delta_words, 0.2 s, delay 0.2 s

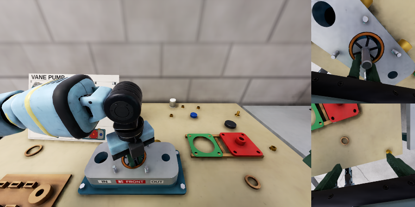R 390 224 135, 1 100 0, 100 -1 -5, 110. L -62 324 203, 1 100 1, 87 -1 50, 14. Base. Camera 408, 0 51 86, 100 0 0

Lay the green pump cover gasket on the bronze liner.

R left 10 down 4 away 10 close 40 L up 6 B500500500
